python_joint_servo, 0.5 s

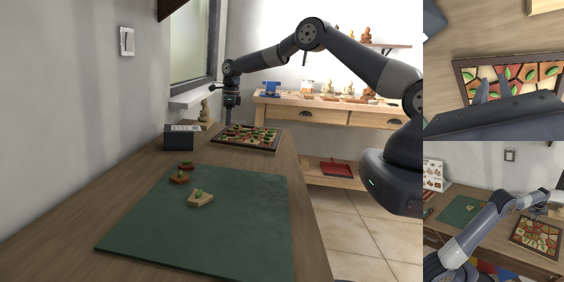R joints 28 70 36 0 74 -37, 635 -302 79, 1 0 -100, 15 -99 0, 24. Torso joints 535. Base. Camera 424 788 344, 24 -92 -30, -96 -26 5
arm.servo_j([0.485, 1.217, 0.631, 0.003, 1.285, -0.641])
arm.gripper.move(0.024)
torso.move(0.535)
base.move(0.000, 0.000, 0.000)

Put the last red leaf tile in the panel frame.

arm.servo_j([0.261, 1.106, 0.840, 0.005, 1.197, -0.724])
